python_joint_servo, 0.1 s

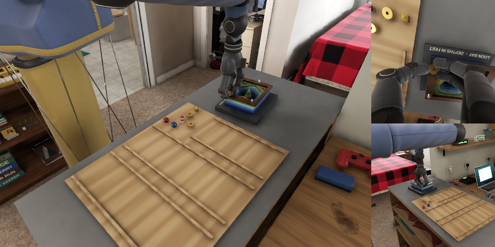R joints 89 15 -102 92 -77 -2 83, 755 54 939, 1 0 -100, 11 99 0, 9, tips 0 -18 158, 15 9 160, -15 18 159. Torso joints 806. Camera 953 -728 1438, -35 69 -63, 91 42 -4
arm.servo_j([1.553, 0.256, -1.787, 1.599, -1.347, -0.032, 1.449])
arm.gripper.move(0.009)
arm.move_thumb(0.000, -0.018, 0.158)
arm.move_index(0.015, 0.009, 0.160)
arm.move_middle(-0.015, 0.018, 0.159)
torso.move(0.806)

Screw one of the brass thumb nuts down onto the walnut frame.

arm.servo_j([1.516, 0.261, -1.734, 1.583, -1.390, -0.060, 1.852])
arm.gripper.move(0.000)
arm.move_thumb(0.000, -0.011, 0.154)
arm.move_index(0.015, 0.003, 0.157)
arm.move_middle(-0.015, 0.011, 0.156)
